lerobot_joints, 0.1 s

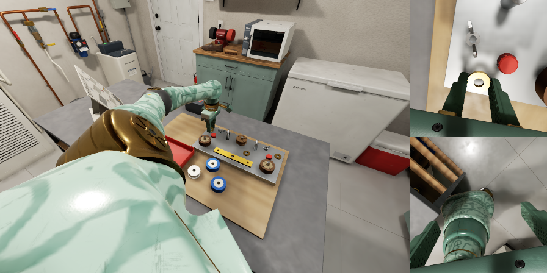R joints 79 46 -80 124 -139 117 -142, 374 -171 164, 0 0 -100, 0 -100 0, 110. L joints 39 68 -39 56 105 -93 -49, 397 645 39, 0 -1 -100, -84 -55 0, 29. Torso joints 391. Base. Head 64 42. Camera 85 75 574, 32 66 -68, 90 -44 0
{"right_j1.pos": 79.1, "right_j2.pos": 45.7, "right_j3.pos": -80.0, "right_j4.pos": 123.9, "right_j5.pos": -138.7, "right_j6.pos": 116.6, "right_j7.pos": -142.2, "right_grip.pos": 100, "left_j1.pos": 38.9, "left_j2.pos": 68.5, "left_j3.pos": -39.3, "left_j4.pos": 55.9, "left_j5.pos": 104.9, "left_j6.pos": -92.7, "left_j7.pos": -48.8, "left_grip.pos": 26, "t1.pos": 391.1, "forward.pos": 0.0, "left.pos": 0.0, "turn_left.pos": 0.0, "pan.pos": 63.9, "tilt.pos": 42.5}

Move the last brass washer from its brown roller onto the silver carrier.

{"right_j1.pos": 79.1, "right_j2.pos": 45.7, "right_j3.pos": -80.0, "right_j4.pos": 123.9, "right_j5.pos": -138.7, "right_j6.pos": 116.6, "right_j7.pos": -142.2, "right_grip.pos": 100, "left_j1.pos": 39.0, "left_j2.pos": 67.9, "left_j3.pos": -39.3, "left_j4.pos": 55.1, "left_j5.pos": 104.6, "left_j6.pos": -92.4, "left_j7.pos": -49.3, "left_grip.pos": 1, "t1.pos": 391.1, "forward.pos": 0.0, "left.pos": 0.0, "turn_left.pos": 0.0, "pan.pos": 63.8, "tilt.pos": 42.5}
